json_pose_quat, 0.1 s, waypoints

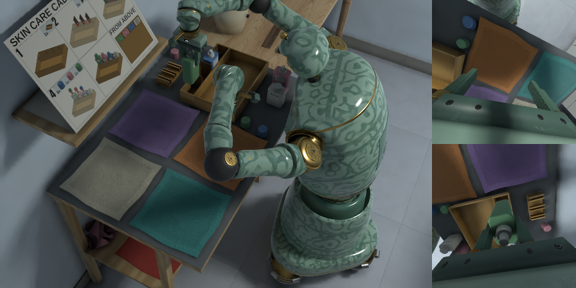R 617 -79 194, 0 1 -100, 98 -18 0, 43. L 406 162 187, 0 0 -100, 0 100 0, 110. Base. Camera 120 1198 1481, 18 -58 -79, -95 -31 1
{"right": {"position": [0.617, -0.079, 0.194], "rotation": [0.001, -0.768, -0.641, -0.003], "gripper": 0.043}, "left": {"position": [0.406, 0.162, 0.187], "rotation": [0.001, 0.001, -1.000, 0.000], "gripper": 0.110}, "base": [0.000, 0.000, 0.000]}

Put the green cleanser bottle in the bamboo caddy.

{"right": {"position": [0.614, -0.077, 0.188], "gripper": 0.037}}
